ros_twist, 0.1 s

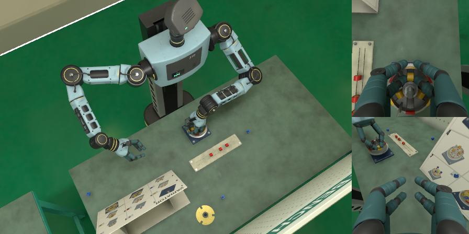R 333 -387 139, 44 62 -65, 82 -58 0, 16, tips 19 -16 132, 19 16 131, -19 17 131, -19 -16 131. L 342 -98 77, 1 -42 -91, -100 -1 -1, 10, tips 18 13 131, 19 -13 131, -19 -13 131, -19 14 131. Base. Camera 760 -418 1463, -35 19 -92, 52 85 -2

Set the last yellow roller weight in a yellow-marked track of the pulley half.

right_twist: {linear: {x: 0.000, y: 0.000, z: 0.000}, angular: {x: 0.00, y: 0.00, z: 0.00}}
right_gripper: {position: 0.016}
right_thumb: {thumb_x: 0.000, thumb_y: 0.000, thumb_z: 0.000}
right_index: {index_x: 0.000, index_y: 0.000, index_z: 0.000}
right_middle: {middle_x: 0.000, middle_y: 0.000, middle_z: 0.000}
right_ring: {ring_x: 0.000, ring_y: 0.000, ring_z: 0.000}
left_twist: {linear: {x: 0.000, y: 0.000, z: 0.000}, angular: {x: 0.00, y: 0.00, z: 0.00}}
left_gripper: {position: 0.017}
left_thumb: {thumb_x: 0.000, thumb_y: 0.000, thumb_z: 0.000}
left_index: {index_x: 0.000, index_y: 0.000, index_z: 0.000}
left_middle: {middle_x: 0.000, middle_y: -0.010, middle_z: 0.000}
left_ring: {ring_x: 0.000, ring_y: 0.000, ring_z: 0.000}
cmd_vel: {linear: {x: 0.000, y: 0.000}, angular: {z: 0.00}}
